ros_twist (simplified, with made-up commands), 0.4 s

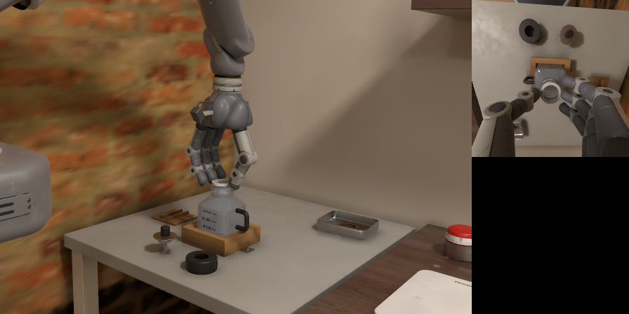R 660 96 147, 0 2 -100, 0 100 2, 38, tips 0 -31 176, 30 30 178, 0 30 178, -30 30 178. Base. Camera -159 -594 420, 76 61 -21, 63 -78 3

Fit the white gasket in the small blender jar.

twist: {linear: {x: 0.001, y: 0.001, z: -0.003}, angular: {x: 0.00, y: 0.00, z: 0.00}}
gripper: {position: 0.044}
thumb: {thumb_x: 0.000, thumb_y: -0.010, thumb_z: 0.000}
index: {index_x: 0.000, index_y: 0.007, index_z: 0.000}
middle: {middle_x: 0.000, middle_y: 0.011, middle_z: 0.000}
ring: {ring_x: 0.000, ring_y: 0.008, ring_z: 0.000}
cmd_vel: {linear: {x: 0.000, y: 0.000}, angular: {z: 0.000}}
